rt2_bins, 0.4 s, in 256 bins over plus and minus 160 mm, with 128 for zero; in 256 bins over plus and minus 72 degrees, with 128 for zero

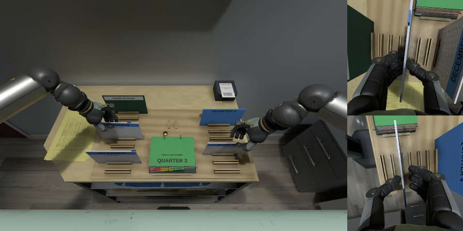R 433 -270 176, 11 29 -95, 99 -4 10, 16, tips 0 -18 145, 23 16 146, 0 16 146, -23 16 146. L 519 284 162, 10 -29 -95, -99 -3 -10, 0, tips 0 8 144, 23 -7 147, 0 -7 146, -23 -7 146. Base. Head 0 55. Camera 127 0 793, 57 0 -82, 0 -100 0

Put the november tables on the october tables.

0 128 128 128 128 128 128 222 128 128 128 128 128 128 128 128 128 128 128 128 130 109 155 119 113 125 255 128 128 129 128 128 128 128 128 128 128 128 128 128 128 128 128 128
